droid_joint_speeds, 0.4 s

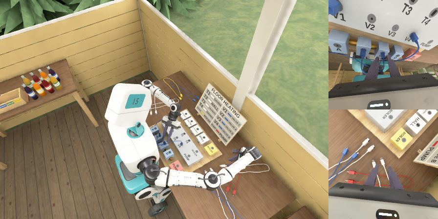R joints 84 38 -85 44 -77 98 -119, 556 -335 92, -20 28 -94, 81 58 0, 36. L joints 79 37 -89 112 118 -78 -79, 258 43 106, -55 -32 -77, 50 -86 0, 30. Torso joints 346. Base. Camera 28 -599 1383, 22 56 -80, 88 -46 -8

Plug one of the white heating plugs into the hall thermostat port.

[-0.25, 0.05, -0.02, 0.22, -0.01, -0.28, 0.09, 0.72, 0.43, 0.16, 0.16, -0.15, 0.40, -0.39, 0.07, 0.77, -0.007, 0.000, 0.000, 0.000]
